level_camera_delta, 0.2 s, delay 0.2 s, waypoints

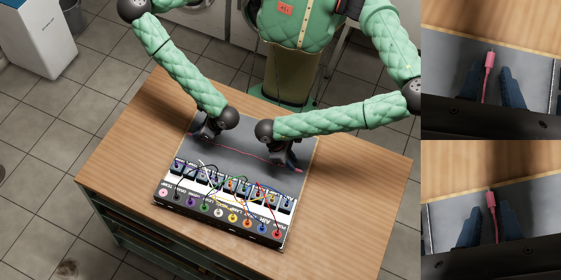R -67 1484 907, -55 81 22, 37 0 93, 27. L 301 1485 760, 55 81 -22, -37 0 -93, 27. Base. Camera 1541, -1 86 50, 100 1 0

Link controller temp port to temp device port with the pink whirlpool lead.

R492511503500500499495 L507510498500500500494 B500500500
